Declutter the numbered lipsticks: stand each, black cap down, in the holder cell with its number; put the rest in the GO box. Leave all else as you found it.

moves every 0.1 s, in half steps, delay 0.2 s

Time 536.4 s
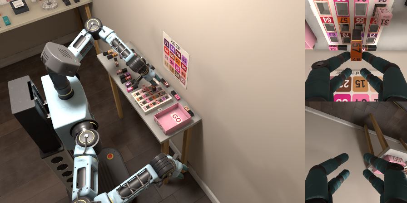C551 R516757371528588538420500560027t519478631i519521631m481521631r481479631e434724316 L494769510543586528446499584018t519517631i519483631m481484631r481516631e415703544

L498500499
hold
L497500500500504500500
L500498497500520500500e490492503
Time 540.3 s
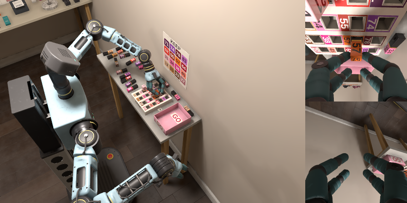C551 R516757371528588538420500560027t519478631i519521631m481521631r481479631e433723316 L496782499531581450585501553018t519517631i519483631m481484631r481516631e412707547

hold
L497498500m500498500r500502500
hold
L497494500
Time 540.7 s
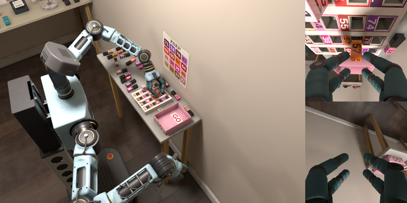C551 R516757371528588538420500560027t519478631i519521631m481521631r481479631e433723316 L496782499531581450585501553025t519521631i519480632m481481631r481519631e412707547

L497470500
L497440500e485486504
L497414500e481478503
L497408500
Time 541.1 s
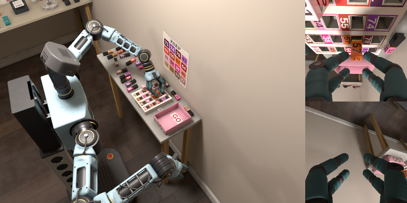C551 R516757371528588538420500560027t519478631i519521631m481521631r481479631e433723316 L496781499531581450585501553026t519521631i519479632m481479631r481521631e412706547

L497434500
hold
L497490500
hold
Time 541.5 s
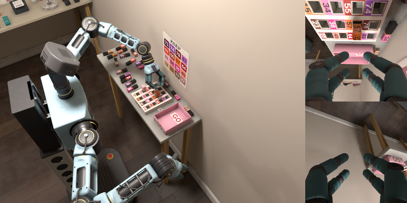C551 R515757371528588538420500560027t519478631i519521631m481521631r481479631e433724316 L496767499531581450584501554026t519521631i519479632m481479631r481521631e408702547

L497498500500500500500
hold
L495500507502498501500
L491500523505494503500
L484500550510486510500
